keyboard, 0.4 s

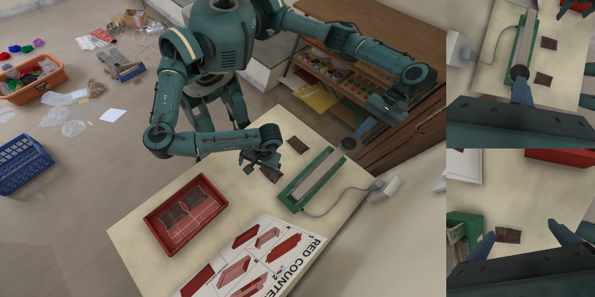R 139 671 299, -1 100 -2, -90 0 43, 110. L 476 551 382, -35 89 -31, -68 -1 73, 0. Base. Camera 779, 2 87 49, 100 -3 0

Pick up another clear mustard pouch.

R> d69 f19 w26 i1 e21
